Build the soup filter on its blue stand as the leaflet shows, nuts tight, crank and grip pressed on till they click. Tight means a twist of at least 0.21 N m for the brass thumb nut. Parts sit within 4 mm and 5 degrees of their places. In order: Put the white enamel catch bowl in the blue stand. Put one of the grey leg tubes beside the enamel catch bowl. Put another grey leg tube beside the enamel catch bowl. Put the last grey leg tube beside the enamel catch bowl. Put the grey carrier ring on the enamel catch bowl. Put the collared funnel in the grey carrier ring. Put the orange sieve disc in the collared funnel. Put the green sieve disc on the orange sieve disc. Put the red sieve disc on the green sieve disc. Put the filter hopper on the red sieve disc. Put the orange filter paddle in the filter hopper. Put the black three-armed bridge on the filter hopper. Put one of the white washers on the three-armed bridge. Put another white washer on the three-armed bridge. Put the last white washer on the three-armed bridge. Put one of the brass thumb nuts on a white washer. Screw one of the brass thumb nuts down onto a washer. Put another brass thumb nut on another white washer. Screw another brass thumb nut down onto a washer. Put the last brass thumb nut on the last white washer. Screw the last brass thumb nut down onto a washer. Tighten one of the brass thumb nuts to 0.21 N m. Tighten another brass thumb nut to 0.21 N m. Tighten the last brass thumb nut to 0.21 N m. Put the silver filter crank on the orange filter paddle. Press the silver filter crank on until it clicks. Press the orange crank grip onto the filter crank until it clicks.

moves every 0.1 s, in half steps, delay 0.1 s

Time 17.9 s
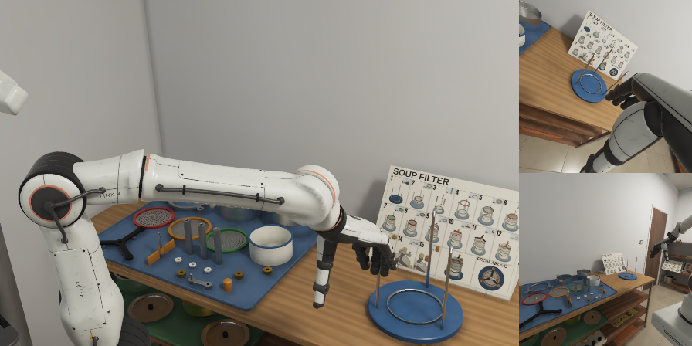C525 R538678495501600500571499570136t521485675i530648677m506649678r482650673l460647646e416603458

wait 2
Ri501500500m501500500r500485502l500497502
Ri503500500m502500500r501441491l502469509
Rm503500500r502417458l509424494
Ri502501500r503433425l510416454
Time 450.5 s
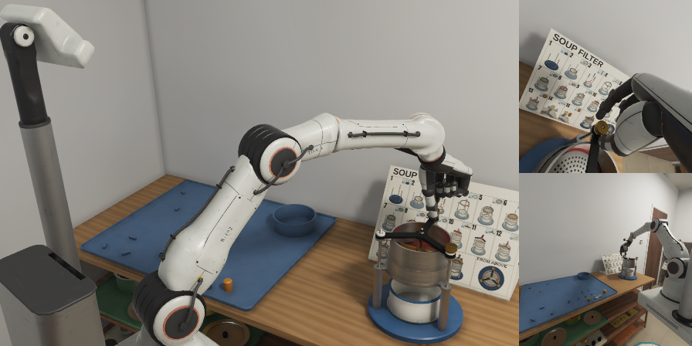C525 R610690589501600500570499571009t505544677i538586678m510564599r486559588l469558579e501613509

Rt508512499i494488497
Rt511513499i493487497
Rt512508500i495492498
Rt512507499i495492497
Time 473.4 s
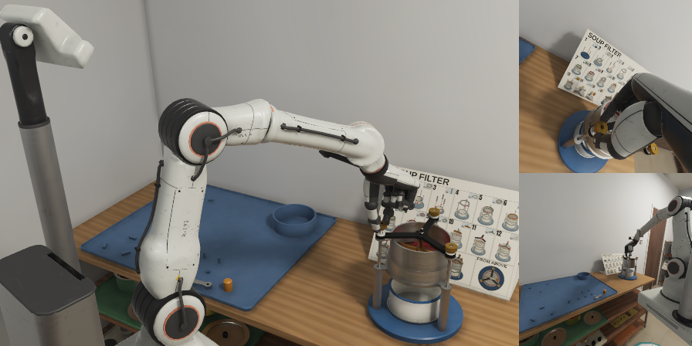C525 R572687569500600499571500571011t521542676i523585678m509564589r485561580l469559572e468592490

R501506498
R501506498
R498504499
R498504499
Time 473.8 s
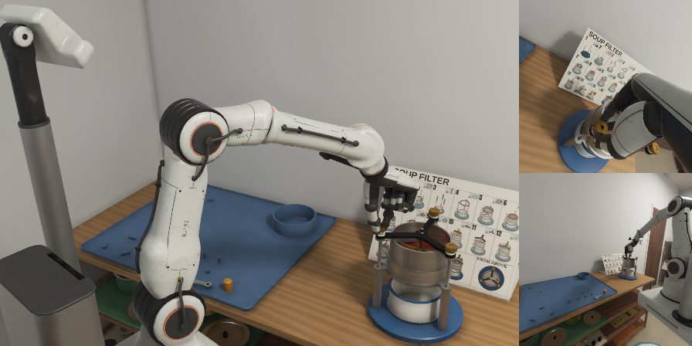C525 R572689569500600499571501571012t520542676i523585678m509564589r485561580l469559572e468592490

R500504500
R500506500
hold
hold
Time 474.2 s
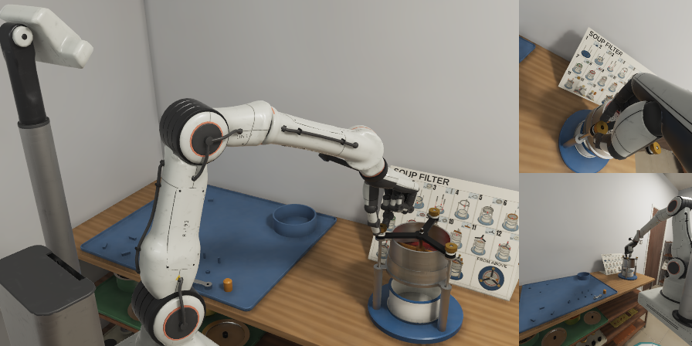C525 R572689569500600499571500571011t521542676i523585678m509564589r485561580l469559572e468592490

hold
R499504497
Rt502514496
R499506497
hold
R498504499
R500502500
R499502497
R499500497
R497498501
R497500501
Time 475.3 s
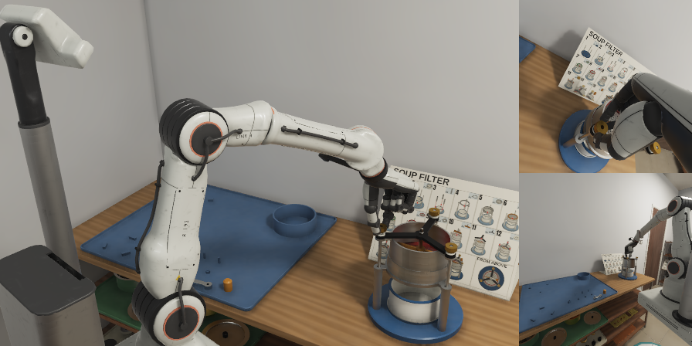C525 R572689569500600499571500571011t521542676i523585678m509564589r485561580l469559572e468592490

hold
R499498502
hold
R499502502
R500504500
R498504499
R498504499
R498506499
Rt503514497
hold
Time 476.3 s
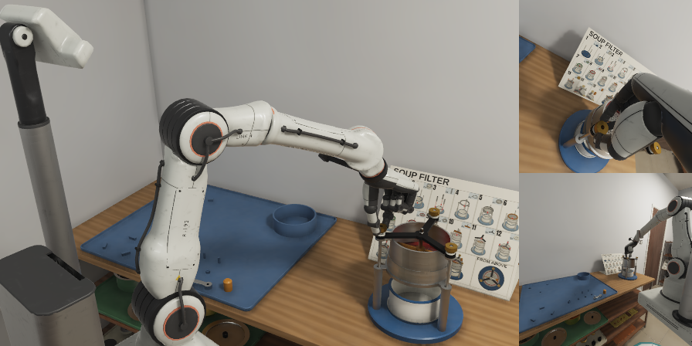C525 R572689569501600499571500571011t521542676i523585678m509564589r485561580l469559572e468592490

R502504501
R501502498
R499504497i501491498
hold
hold
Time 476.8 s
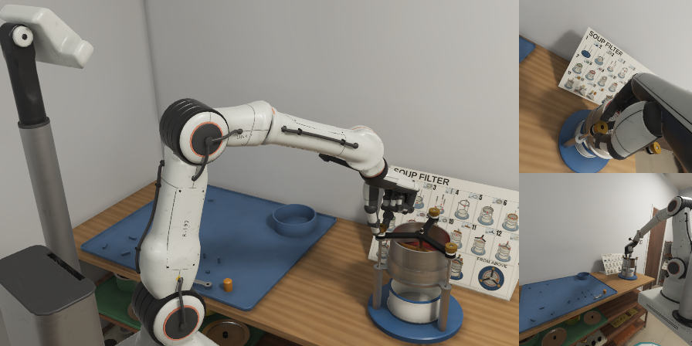C525 R572689569500600499571500571011t521542676i523585678m509564589r485561580l469559572e468592490

hold
R501504498
R503502499
R503502497
R500500496
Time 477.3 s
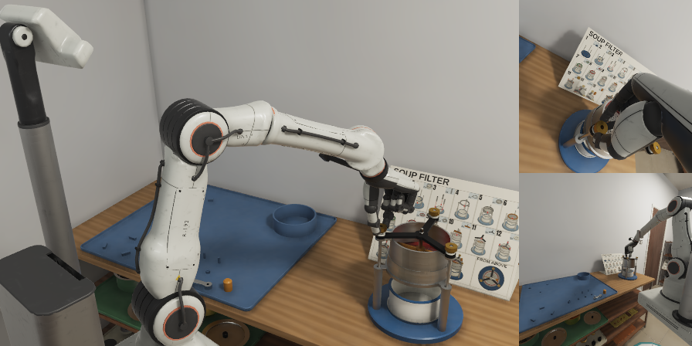C525 R572689569500600499571500571012t522542676i523585678m509564589r485561580l469559572e468592490

R499500497
R500502500
hold
R500504500
hold
R499504497
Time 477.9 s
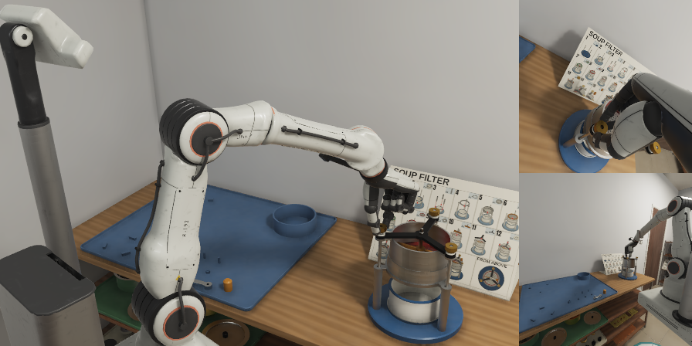C525 R572689569500600499571500571011t522542676i523586678m509564589r485561580l469559572e468592490

R496502498
R497502501
hold
R500504500
hold
R499506497
R496504498
R495502502
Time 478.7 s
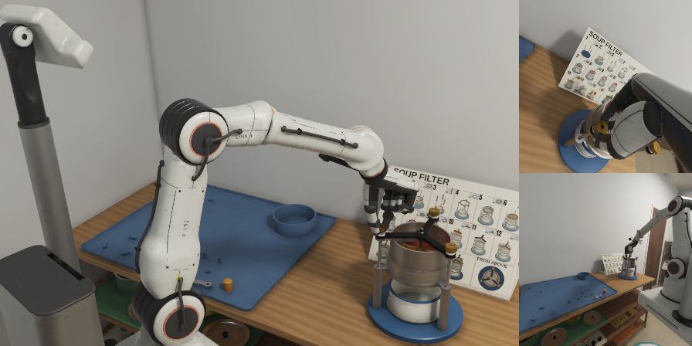C525 R572689569500600499571500571011t522542676i523586678m509564589r485561580l469559572e468592490

hold
R496500500
R497498503
R497502501
hold
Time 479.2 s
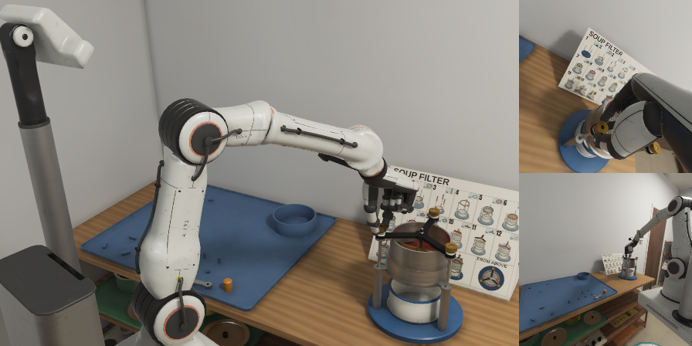C525 R571689569500600499571500571011t521542676i523586678m509564589r485561580l469559572e468592490

R498504499
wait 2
R498502504
R500502506
R498502506
R500498504
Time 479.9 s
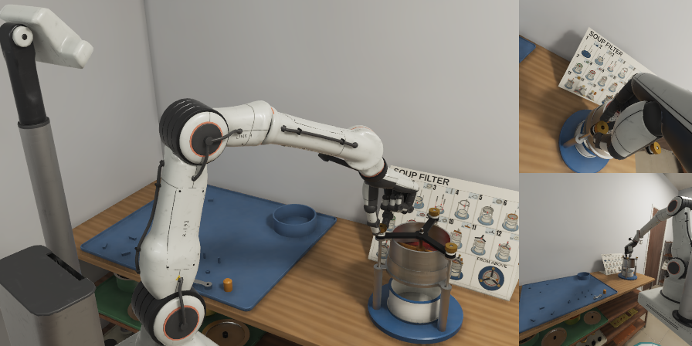C525 R571689569500600499571500571012t521542676i523585678m509564589r485561580l469559572e468592490

R502498501
R500502500
R500502500
R500504500
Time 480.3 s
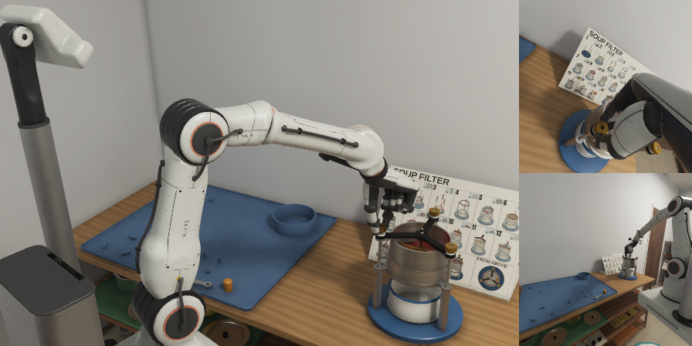C525 R572689569500600499571500571012t521542676i523585678m509564589r485561580l469559572e468592490

R498504499
R500502500
R502500501
R502502501
R501504498
R499504497
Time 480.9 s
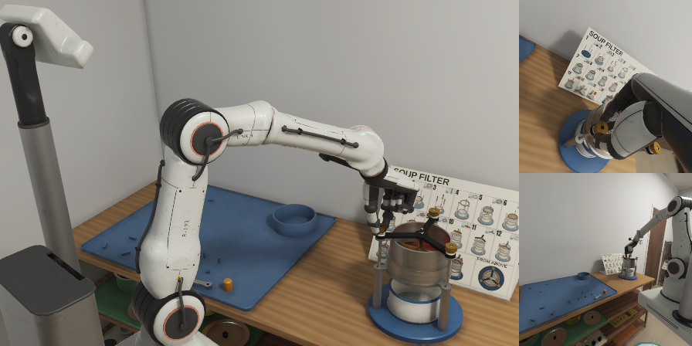C525 R572689569500600499571500571011t521542676i523585678m509564589r485561580l469559572e468592490

hold
hold
R503502499
R504502500
R504502500
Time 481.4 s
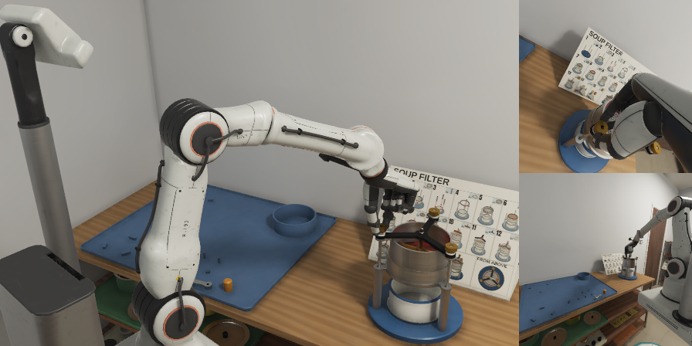C525 R572689569500600499571500571011t522542676i523585678m509564589r485561580l469559572e468592490

R505498498
R503498497
R501500498
R499502497
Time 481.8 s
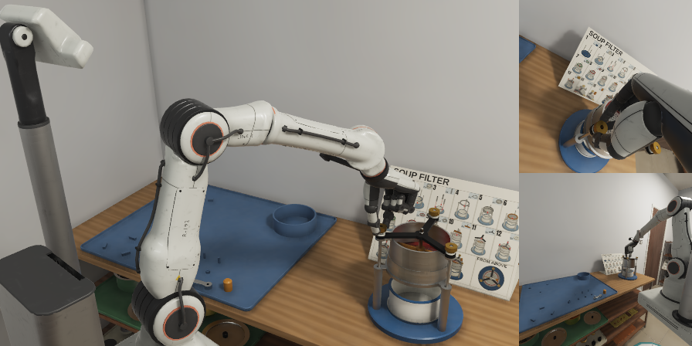C525 R572689569500600499571501571011t523542676i523585678m509564589r485561580l469559572e468592490

hold
R501504498
hold
R504502495
R500500496
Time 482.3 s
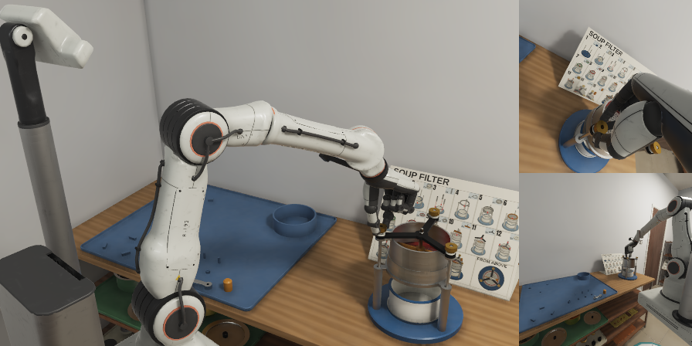C525 R572689569500600499571500571011t523542676i523585678m509564589r485561580l469559572e468592490

R499502497
R499504497
hold
R499506497
R502504496t500512497i501489497
R500502496
R498502495
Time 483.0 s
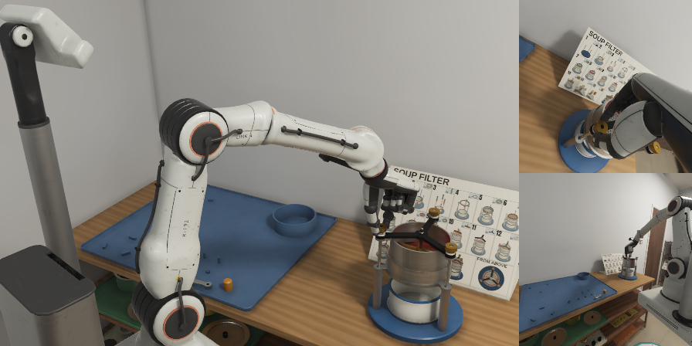C525 R572689568500600500571500571011t523542676i523586678m509564589r485561580l469559572e468592490

R497504497
hold
R498506495
R500506496
R498504495
R499502493
hold
R496502494
R498500495
R498502495
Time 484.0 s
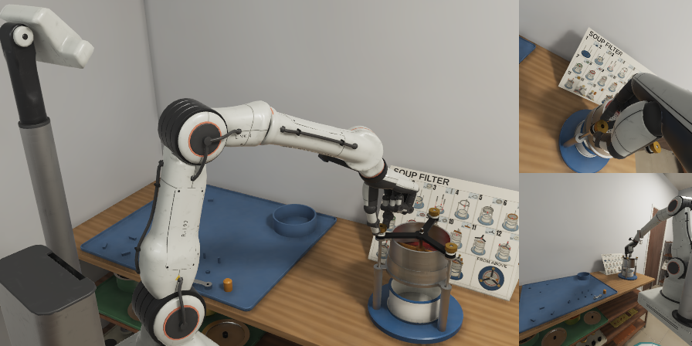C525 R571689568500600500571500571011t522543676i522586678m509564589r485561580l469559572e467592490

R499504497t499511497i501488496
R499504497
R499506497
R498504495
R495502496
R496502498
hold
R499504497
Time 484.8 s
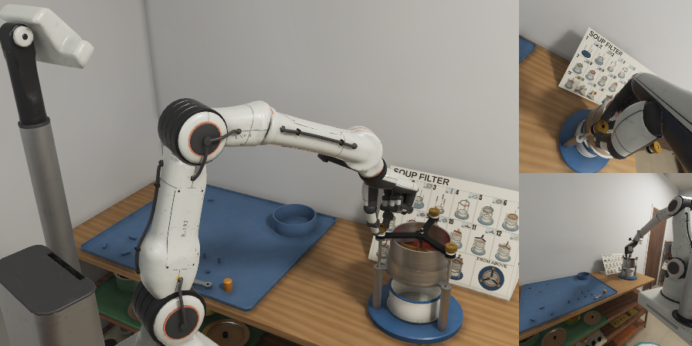C525 R571689569500600499571500571010t521543676i522587678m509564589r485561580l469559572e468592490

R499506497
hold
R496506498
R496502500
R498502499
R498504499
R498506499
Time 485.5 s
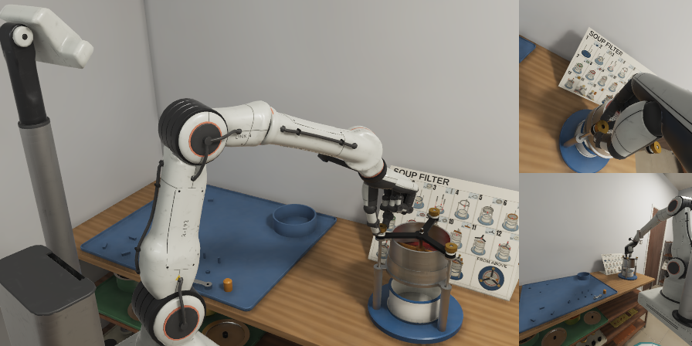C525 R571690569501600499571500571011t521543676i522586678m509564589r485561580l469559572e468592490

hold
R496508498
R496506500
R497502501
R499504502
hold
R498506499
hold
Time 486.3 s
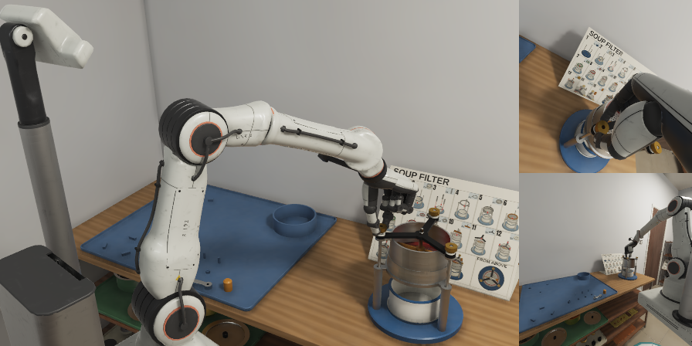C525 R571690569501600499571500571011t520543676i522586678m509564589r485561580l469559572e468592490

R498504499
R497502503
R499502502
R498502499
R499504497
hold
